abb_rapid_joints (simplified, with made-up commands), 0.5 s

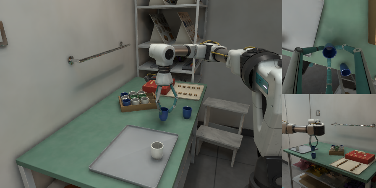R joints 87 74 -75 120 -90 96 -24, 415 -289 86, 0 0 -100, -34 -94 0, 41, tips 0 -25 198, 24 15 198, -24 15 199. Torso joints 267. Base. Camera 295 627 548, 23 -90 -37, -97 -24 -3
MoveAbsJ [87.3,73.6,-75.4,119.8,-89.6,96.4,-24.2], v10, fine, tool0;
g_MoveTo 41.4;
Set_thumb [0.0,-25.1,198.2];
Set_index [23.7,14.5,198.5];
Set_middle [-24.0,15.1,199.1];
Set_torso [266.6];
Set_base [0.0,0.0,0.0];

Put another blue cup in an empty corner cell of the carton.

MoveAbsJ [89.0,79.0,-71.6,102.0,-89.3,101.2,-47.3], v300, fine, tool0;
g_MoveTo 26.6;
Set_thumb [0.0,-5.0,192.0];
Set_index [-2.0,-0.5,189.5];
Set_middle [2.9,-2.7,189.1];
Set_base [0.0,0.1,0.0];
